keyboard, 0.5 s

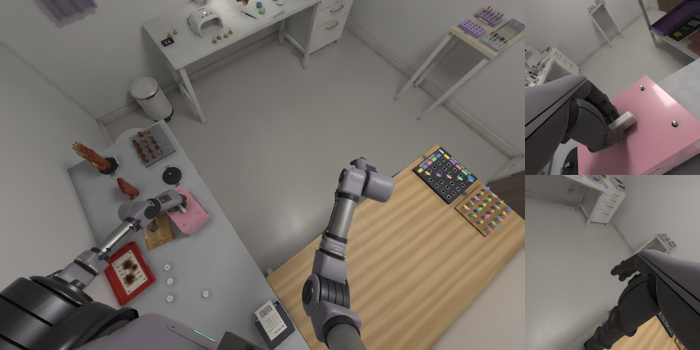R 337 737 279, 0 100 0, 38 0 93, 96, tips 15 -12 123, 26 105 124, 5 106 125, -16 106 122, -40 102 103. L -364 918 206, -1 100 2, -74 1 -67, 9, tips 15 -33 124, 21 -57 126, 5 -57 126, -12 -43 55, -28 -40 50. Base. Camera 1052, 0 93 36, 100 0 0

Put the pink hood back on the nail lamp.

L> d2 f1 w1 x9 middle 0 1 -1
